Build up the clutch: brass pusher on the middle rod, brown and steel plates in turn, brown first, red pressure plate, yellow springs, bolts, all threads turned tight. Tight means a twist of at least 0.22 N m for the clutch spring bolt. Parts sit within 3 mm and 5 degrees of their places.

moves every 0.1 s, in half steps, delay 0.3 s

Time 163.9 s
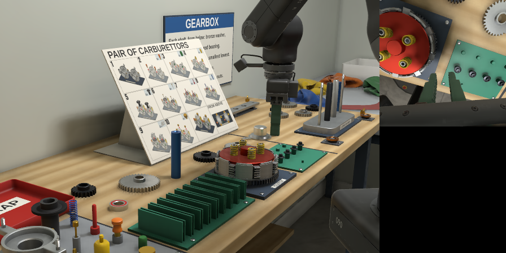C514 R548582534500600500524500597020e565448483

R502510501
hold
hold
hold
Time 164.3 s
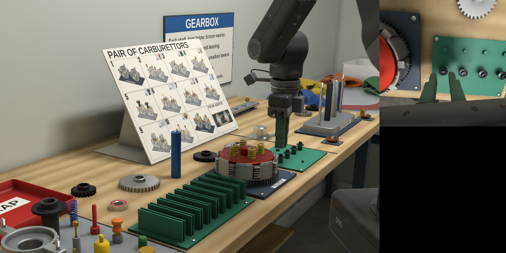C514 R552591541500600500541500591020e563454493

R499504498
R499510498
R499518498
R499522498
R501518498
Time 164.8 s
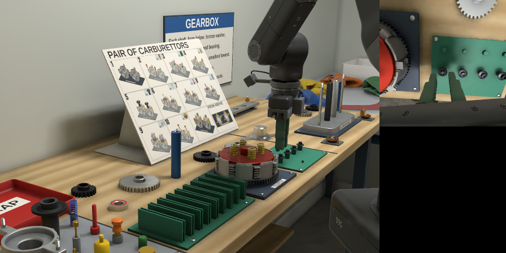C514 R552592541500600500541500591020e563454494

R501512498
hold
hold
R500500500500500500480
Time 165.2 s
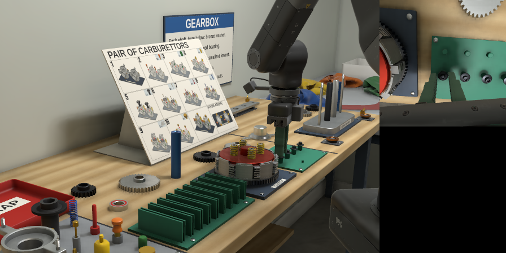C514 R552596541500600500541500591020e561456497

hold
hold
R501498498
hold
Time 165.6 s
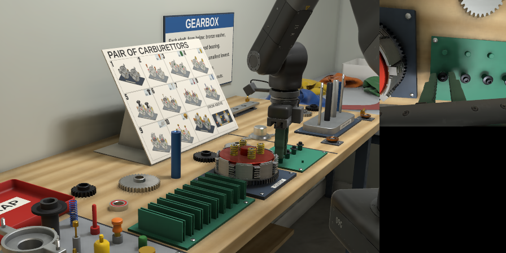C514 R552597541500600500541500591020e560457498

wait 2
R499484498
R496464495500498500500
R485438484500486500500
R469424471500470500500
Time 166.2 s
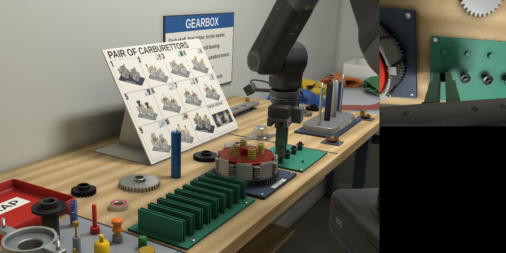C514 R552597541500600500541500591008e560457498

R458428462500448500500
R455444459500430500500
R458466462500414500500
R463484467500404500500
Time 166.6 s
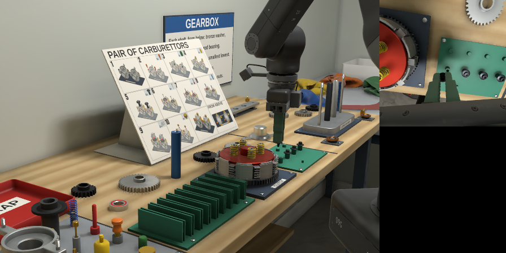C514 R549585538500600500531500595008e564450487

R468490469500400500500
R468490469500400500500
R468490469500400500500
R468492469500400500500
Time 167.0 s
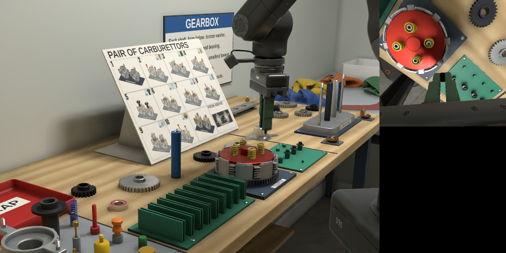C514 R540577530500600500470500595008e565446477

R468490469498400501500
R468490469498400501500
R469490471500398500500
R469490471501400502500
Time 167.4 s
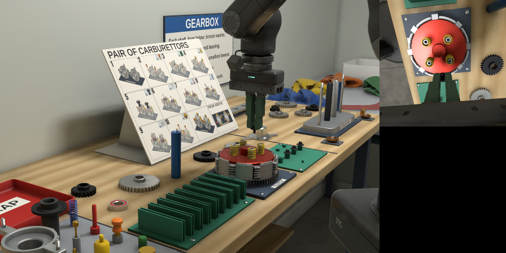C514 R532575524500600500413500549008e563445473

R471494471501406502500
R474500474500416500500
R482510482500442500500
R491518490500470500500
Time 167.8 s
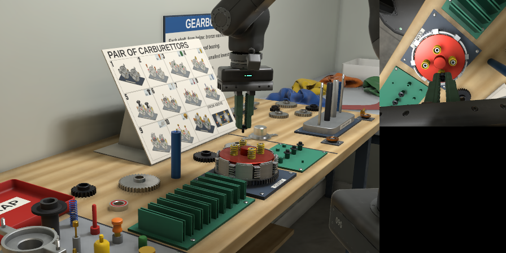C514 R525573517500600500403500475008e562445469

R497516497500488500500
R499508498
hold
R501500498
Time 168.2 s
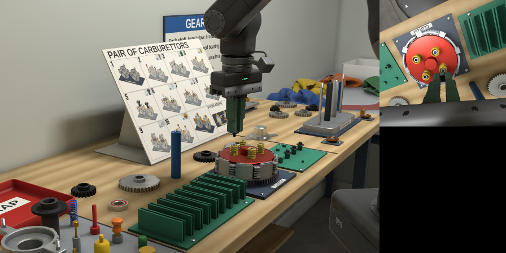C514 R521575514500600500424500435008e559446468

hold
hold
R502504499
R504508499
R504512499
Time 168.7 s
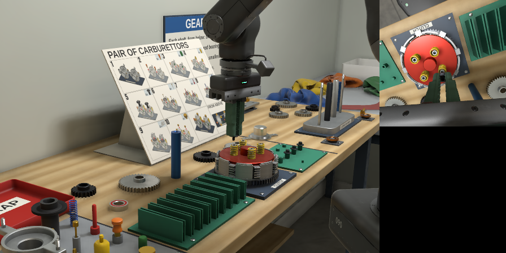C514 R521577514500600500425500434008e558446469

R503514497
R501514498
R501508498
R502504499
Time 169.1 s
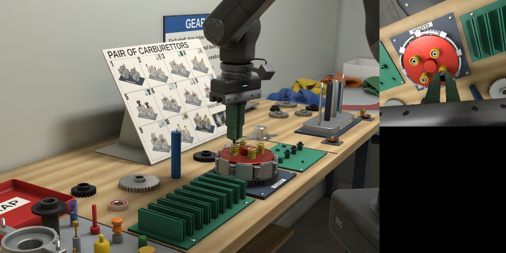C514 R521579514500600500425500434008e557447470

hold
hold
R502500499500548500500
R502500499500598500500
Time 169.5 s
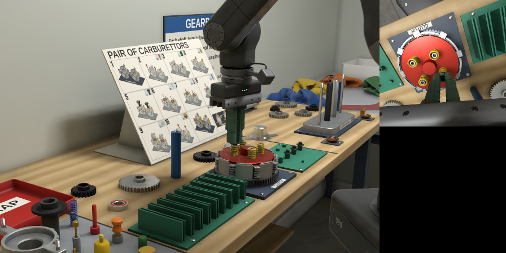C514 R521581514500600500425500434008e556447471

R502500499500618500500
R502500499500620500500
R502500499500620500500
R502500499500620500500
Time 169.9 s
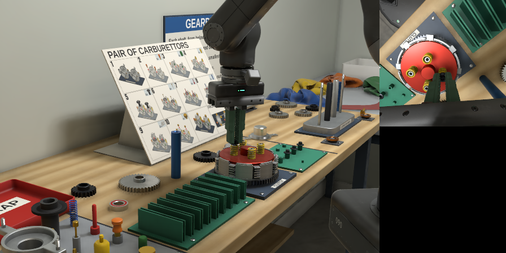C514 R521581513500600500403500475008e556447471

R504500499500620500500
R504500499500620500500
R504500499499620498500
R504500499499620498500
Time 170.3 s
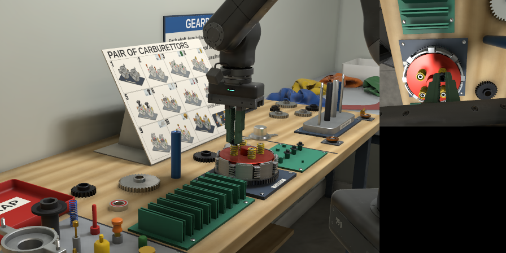C514 R521581514500600500420500560008e556447471

R504500499499620498500
R504500499500620500500
R504500499500618500500
R503500497500618500500
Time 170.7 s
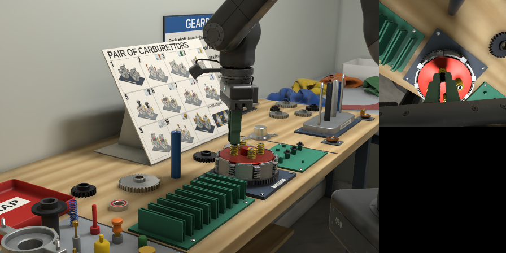C514 R521581514500600500498500600008e556447471

R503500497499620498500
R503500497499620498500
R503500497500620500500
R503500497500620500500
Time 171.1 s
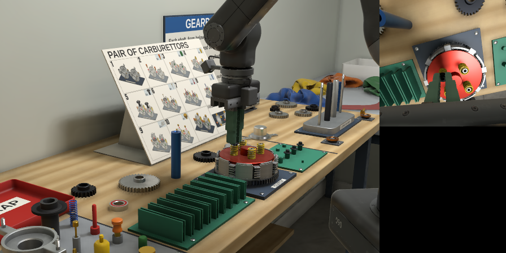C514 R521581514500600500576500565008e556447471

R503500497500620500500
R503500497500620500500
R503500497500618500500
R501500498500618500500
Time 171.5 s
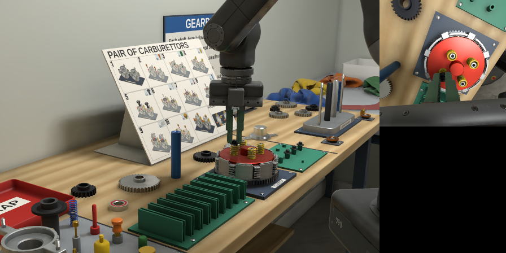C514 R521581514500600500598500480008e556448471

R501500498500620500500
R501500498500620500500
R501500498501620502500
R501500498501612502500
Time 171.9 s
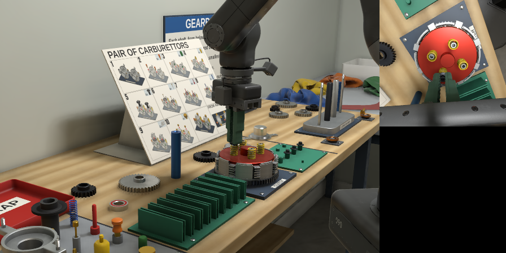C514 R521581514500600500556500417008e556448471

R501500498500570500500
hold
R501500498500504500500
hold
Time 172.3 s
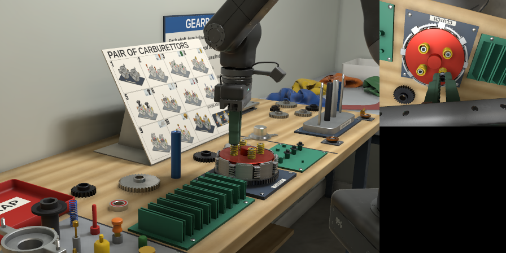C514 R521581514500600500465500406008e556447471

hold
R501500498500500500510
R501500498500500500506
hold
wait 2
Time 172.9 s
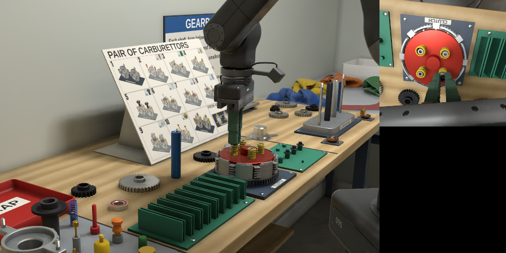C514 R521581514500600500461500408008e556447471

R502498499
R502498499500492500500
R500498500500450500500
R499498498500406500500
R501500498500384500500
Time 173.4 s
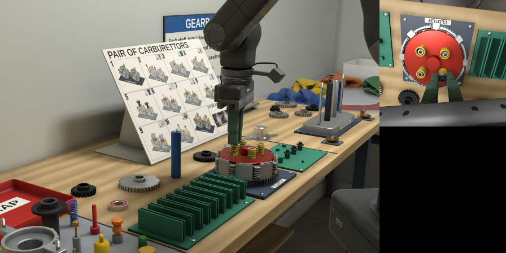C514 R522581514500600500462500408014e556448471

R501500498500380500500
R502498499500380500500
R501498498500380500500
R501498498500382500500
